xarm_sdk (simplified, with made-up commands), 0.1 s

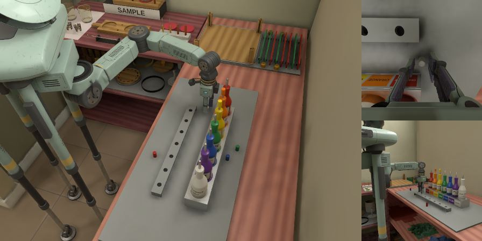R 731 37 42, 0 0 -100, 40 92 0, 32. Base. Camera 554 -883 981, 4 67 -74, 99 -10 -4
arm.set_servo_cartesian([731.2, 37.1, 41.7, -179.9, -0.2, 156.5])
arm.set_gripper_position(230)
base.move(0.0, 0.0, 0.0)

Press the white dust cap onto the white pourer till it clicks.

arm.set_servo_cartesian([731.4, 37.2, 36.3, -180.0, 0.0, 156.5])
base.move(-0.1, 0.1, 0.0)
